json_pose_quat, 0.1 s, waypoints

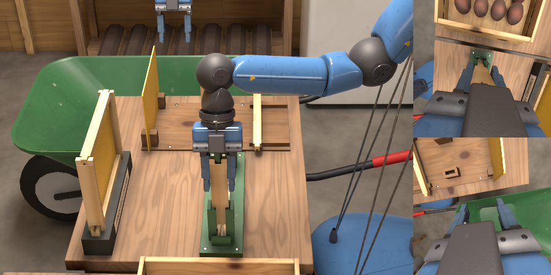R 582 -344 162, 10 33 -94, 95 -30 0, 60. L 625 277 164, 9 33 -94, 95 -30 -1, 38. Base. Camera 868 1287 1052, -17 -78 -60, -97 24 -4
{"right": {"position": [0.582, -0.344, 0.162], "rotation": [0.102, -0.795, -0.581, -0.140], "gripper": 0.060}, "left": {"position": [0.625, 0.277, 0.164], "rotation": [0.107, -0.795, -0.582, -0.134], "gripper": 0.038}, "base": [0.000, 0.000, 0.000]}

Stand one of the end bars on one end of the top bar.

{"right": {"position": [0.582, -0.343, 0.162], "rotation": [0.103, -0.795, -0.581, -0.139]}, "left": {"position": [0.625, 0.276, 0.139], "rotation": [0.102, -0.795, -0.581, -0.141], "gripper": 0.000}}
